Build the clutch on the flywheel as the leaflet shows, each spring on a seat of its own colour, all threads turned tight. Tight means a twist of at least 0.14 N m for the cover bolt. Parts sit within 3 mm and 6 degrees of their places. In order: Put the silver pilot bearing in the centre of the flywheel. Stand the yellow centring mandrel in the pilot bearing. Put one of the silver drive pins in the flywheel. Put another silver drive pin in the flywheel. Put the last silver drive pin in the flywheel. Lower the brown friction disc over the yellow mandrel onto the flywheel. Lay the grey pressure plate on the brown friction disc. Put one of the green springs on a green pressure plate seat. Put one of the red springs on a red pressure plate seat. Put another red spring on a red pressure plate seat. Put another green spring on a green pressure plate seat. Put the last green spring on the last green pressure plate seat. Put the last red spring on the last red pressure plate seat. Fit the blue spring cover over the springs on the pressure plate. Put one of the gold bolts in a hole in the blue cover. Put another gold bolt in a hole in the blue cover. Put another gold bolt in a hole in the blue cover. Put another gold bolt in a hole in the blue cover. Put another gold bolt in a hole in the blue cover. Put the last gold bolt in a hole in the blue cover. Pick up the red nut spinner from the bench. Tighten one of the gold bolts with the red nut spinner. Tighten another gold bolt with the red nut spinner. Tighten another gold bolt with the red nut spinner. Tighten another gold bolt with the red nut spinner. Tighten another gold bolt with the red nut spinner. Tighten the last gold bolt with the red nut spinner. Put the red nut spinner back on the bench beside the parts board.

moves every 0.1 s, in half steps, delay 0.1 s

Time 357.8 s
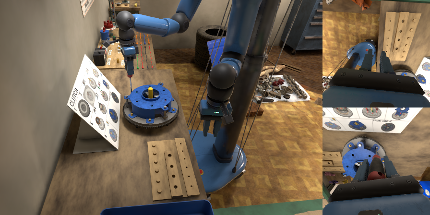C538 R463625480500600500460500592043e522584530 L544635388499600498400499504024e574599460

hold
R501500502500500500465
hold
hold
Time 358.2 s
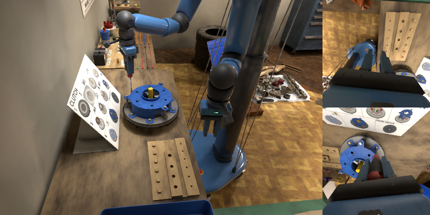C538 R463625480500600499456500590033e522584530 L544635388499600498400499504024e574599460

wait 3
R501502502
hold
hold
R501500502502550499500
R501500502502600499500
R501500502502616499500
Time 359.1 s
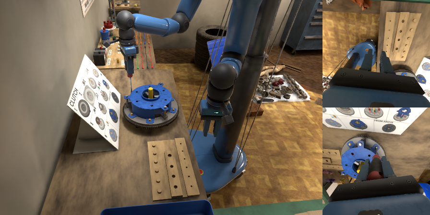C538 R463625480500600499470501595033e522584530 L544635388499600498400499504024e574599460

R501500502502616499500
R503500501502616499500
R503500501500616500500
R501500502500616500500
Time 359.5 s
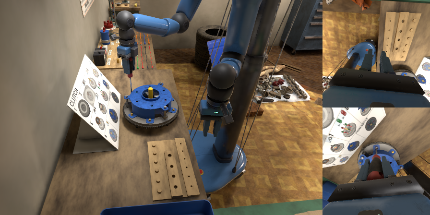C538 R463625480499600500555501584033e523584530 L544635388499600498400499504024e574599460

R500500500499618498500
R500500500499618498500
R500500500500616500500
R500500500500616500500
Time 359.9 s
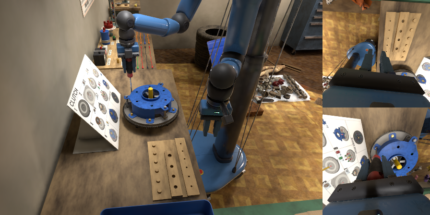C538 R463625480500600500600500510033e523584530 L544635388499600498400499504024e574599460

R500500500500618500500
R500500500500618500500
R500500500500616500500
R500500500500616500500
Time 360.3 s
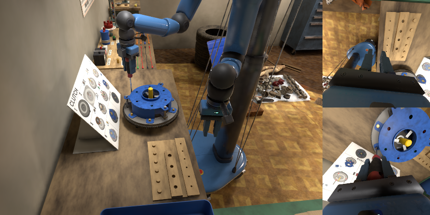C538 R463625480500600500570500429033e522584530 L544635388499600498400499504024e574599460

R500500500501618502500
R498500501501618502500
R498500501501616502500
R498500501501616502500
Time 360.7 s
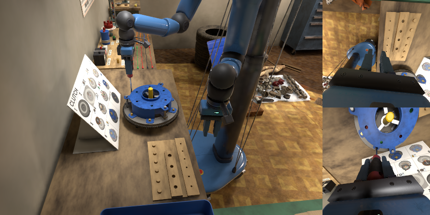C538 R463625480500600500488500401033e522584530 L544635388499600498400499504024e574599460

R499500503501618502500
R499500503501618502500
R499500503501616502500
R499500503501616502500
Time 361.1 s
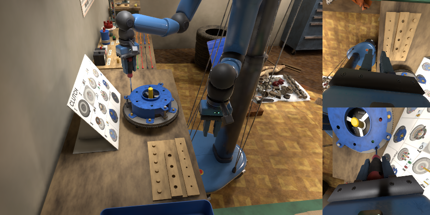C538 R463625480501600500415500447033e522584530 L544635388499600498400499504024e574599460

R499500503503618501500
R501502502503618501500
R501502502503608501510
R501500502503566501500
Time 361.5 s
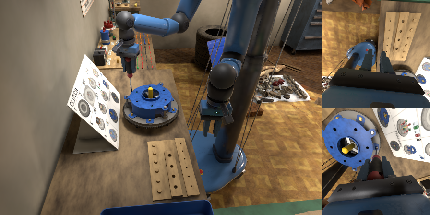C538 R463625480500600499405500532033e522584531 L544635388499600498400499504024e574599460

R501500502503524501500
hold
hold
hold
